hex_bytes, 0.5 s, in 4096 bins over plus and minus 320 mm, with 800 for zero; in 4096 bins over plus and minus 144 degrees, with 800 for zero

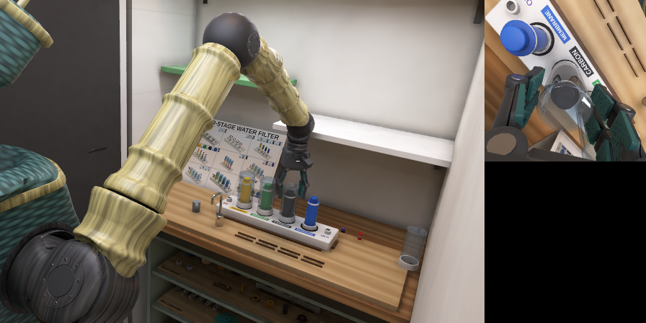R 206 501 1183, 0 100 1, -99 0 -13, 63. Base. Camera 1479, 3 33 94, 100 -9 0

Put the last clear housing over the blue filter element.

8F77EE7178458257B4644800800800
